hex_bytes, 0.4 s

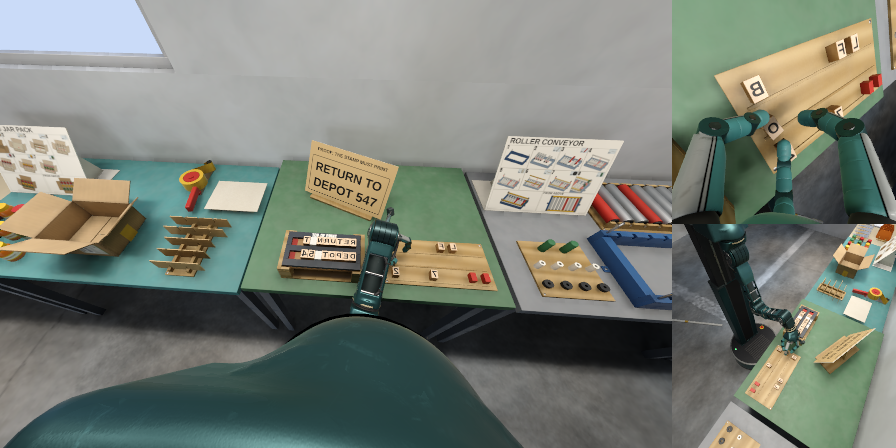R 206 672 376, 54 84 5, 49 -27 -83, 40, tips 0 -29 152, 24 14 152, -24 14 152. Base. Camera 1554, 0 81 59, 100 0 0

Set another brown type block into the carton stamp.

7BF7BE89680E8077E8BAB800800800800800800800800800800800800
